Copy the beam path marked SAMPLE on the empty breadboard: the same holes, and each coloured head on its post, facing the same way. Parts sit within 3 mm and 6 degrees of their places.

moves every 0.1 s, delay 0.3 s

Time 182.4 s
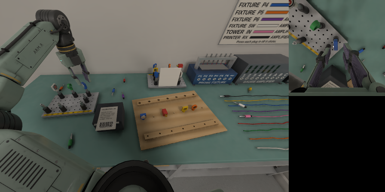C545 R424579359500600500565500576033e416550274

R557508482499511499500e501500503
R558509482499511499500e502501506
R556508483500510499500e503500509
R556508483500510499500e505499513
R557509482499510499500e507498517
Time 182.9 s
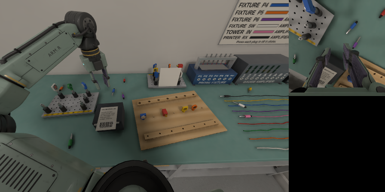C545 R452581350499600500577500563033e416548272

R557509482499510499500e510497520
R558508482500510499500e513495523
R558508483500511499500e516494526
R557508483500511499500e518493528
R557510483499510499500e522493531
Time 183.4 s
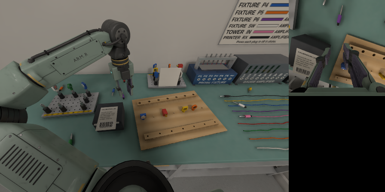C545 R481585341499600500587501549033e419547279

R556510483500510499500e525492531
R553512484500510499500e526501535
R547514485500509499500e525513539
R534515490500506499500e520515531
R520514494500504499500e512509517
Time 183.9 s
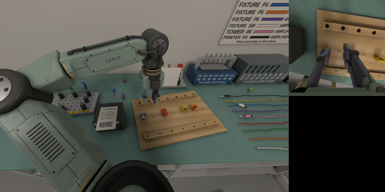C545 R510590332499600500595500532033e430543294

R509510497500503499500
hold
hold
hold
R500507500
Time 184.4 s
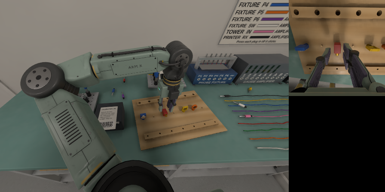C545 R526596327500600500598500521033e438547307

R500514501
R500518501
R500517500
R500511499
hold
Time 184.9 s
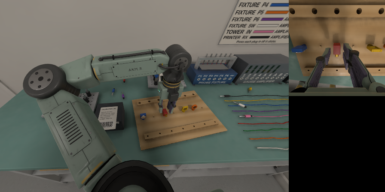C545 R526599327500600500598500521033e438549307

hold
hold
R500500500500499500466
hold
hold
hold
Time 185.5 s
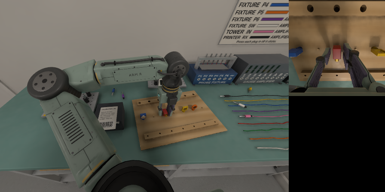C545 R526604327500600500598500521033e438551308

hold
hold
hold
hold
R500496500
